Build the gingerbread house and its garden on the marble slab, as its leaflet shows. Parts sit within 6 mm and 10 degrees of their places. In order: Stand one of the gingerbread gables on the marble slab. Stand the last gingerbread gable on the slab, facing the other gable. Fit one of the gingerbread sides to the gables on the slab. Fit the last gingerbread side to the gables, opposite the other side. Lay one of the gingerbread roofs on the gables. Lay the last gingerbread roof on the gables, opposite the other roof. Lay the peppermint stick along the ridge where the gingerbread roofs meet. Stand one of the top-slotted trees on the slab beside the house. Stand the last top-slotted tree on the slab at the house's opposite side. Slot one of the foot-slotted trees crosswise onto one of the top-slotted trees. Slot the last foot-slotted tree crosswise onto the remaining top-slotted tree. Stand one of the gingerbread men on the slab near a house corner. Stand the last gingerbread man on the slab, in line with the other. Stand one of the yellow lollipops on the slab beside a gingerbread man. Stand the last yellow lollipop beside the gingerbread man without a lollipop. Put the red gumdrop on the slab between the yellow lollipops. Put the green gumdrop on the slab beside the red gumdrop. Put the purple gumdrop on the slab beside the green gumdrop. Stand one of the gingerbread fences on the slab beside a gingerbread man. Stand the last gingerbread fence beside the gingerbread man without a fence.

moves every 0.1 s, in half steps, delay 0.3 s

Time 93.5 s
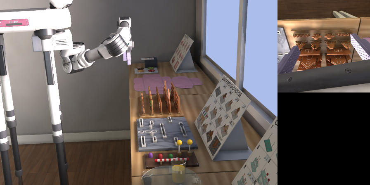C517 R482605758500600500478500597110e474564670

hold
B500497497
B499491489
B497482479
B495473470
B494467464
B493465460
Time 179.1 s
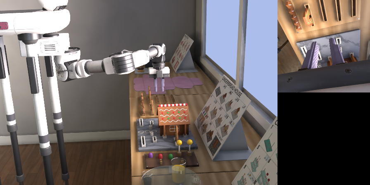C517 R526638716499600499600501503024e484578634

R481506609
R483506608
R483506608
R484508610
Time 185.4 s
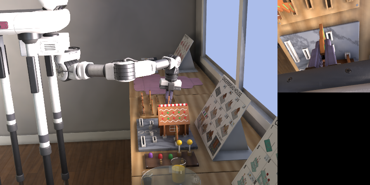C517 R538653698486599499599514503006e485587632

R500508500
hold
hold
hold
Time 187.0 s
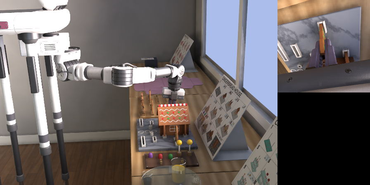C517 R540661690485599499599515503006e483592629

R496508498500500484500
R496512498500500482500
R496510498500500484500
R498506500501500490500
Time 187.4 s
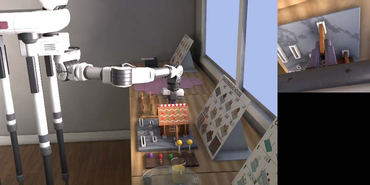C517 R540662690490600499599510503006e482592628

hold
R500502500
hold
R500502500500500500515
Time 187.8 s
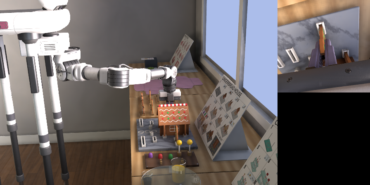C517 R539664690500600500600500503006e479591624

hold
hold
hold
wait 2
R500496500
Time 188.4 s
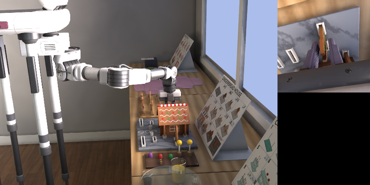C517 R539664690500600500600500503021e478592624

R500480500
R500458500
R496430502
R491416509500500500503
R472436537
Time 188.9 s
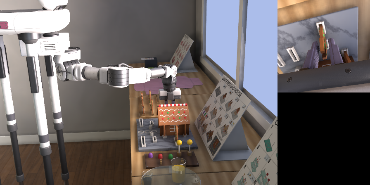C517 R539661690500600500600500503021e478591624

R451468568
R438492583
R435502585
R436506583e526504533
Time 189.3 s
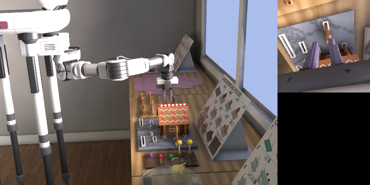C517 R535647695500600500600500503023e478583624

R444508576
R460512555
R475514533
R489512513
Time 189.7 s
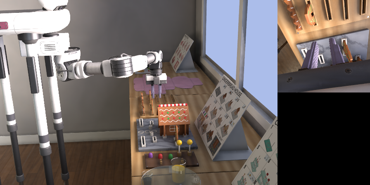C517 R521647713500600499600500503024e483581630

hold
R500500500
hold
R500504500
